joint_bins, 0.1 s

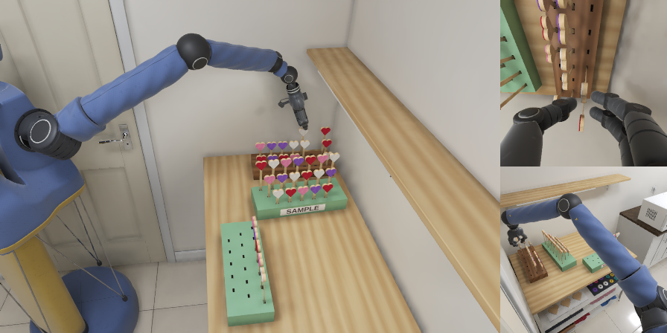R joints -50 141 5 61 -44 32 79, 898 -861 239, 18 -29 -94, 84 54 -1, 22, tips 0 -23 177, 15 22 178, -15 22 178. Torso joints 697. Base. Camera -531 -1324 1119, 70 37 -61, 47 -88 0

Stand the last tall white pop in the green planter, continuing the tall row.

126 127 129 128 129 126 129 37 128 128 128 128 128 128 128 128 128 128 128 128 128
